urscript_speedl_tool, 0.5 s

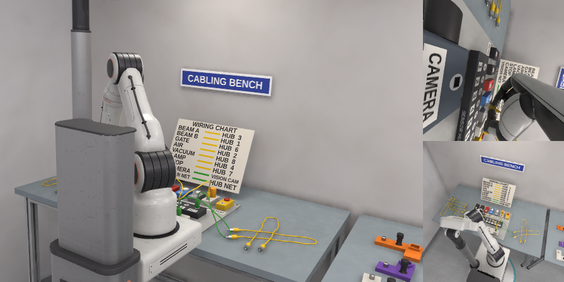R -178 592 1656, 86 51 -1, 0 2 100, 0, tips 28 51 154, 26 81 157, 9 64 89, -14 62 79, -31 60 71. Base. Camera 671, 1 22 97, 100 -6 0

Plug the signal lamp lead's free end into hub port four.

speedl(in_tool([0.022, 0.000, 0.009, 0.04, -0.05, -0.07]), a=5)
rq_move(255)
set_thumb([0.000, 0.000, 0.000])
set_index([0.000, 0.000, 0.000])
set_middle([0.000, 0.000, 0.000])
set_ring([0.000, 0.000, 0.000])
set_little([0.000, 0.000, 0.000])
set_base([0.000, 0.000, 0.000])
